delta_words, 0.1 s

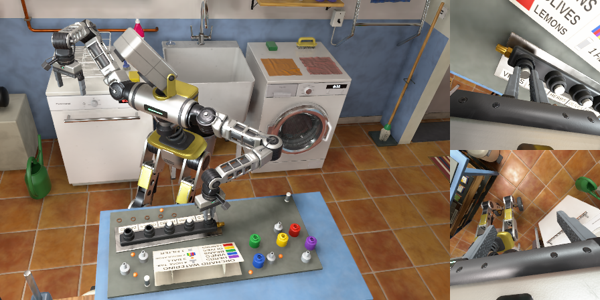R -565 898 1382, 0 100 0, -90 0 44, 110. L 32 1214 1006, 0 100 0, -86 0 -51, 18. Base. Camera 1316, 5 65 76, 100 -8 0

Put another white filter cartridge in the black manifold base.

L up 1 tipaway 0 open 17 B500500500
